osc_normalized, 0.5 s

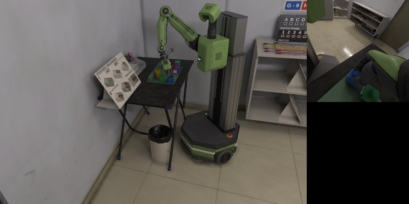R 306 -162 775, -24 -4 -97, 30 95 -11, 18, tips 15 29 125, 24 61 126, 7 63 126, -10 40 66. Base. Camera 1057 1441 1628, -29 -80 -53, -92 38 -6

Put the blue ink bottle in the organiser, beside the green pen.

[0.000, 0.000, 0.000, 0.000, 0.000, 0.000, 1.00, 0.015, 0.114, -0.029, -0.003, -0.030, -0.011, -0.006, -0.048, -0.017, 0.000, 0.000, -0.034, 0.000, 0.000, 0.000]
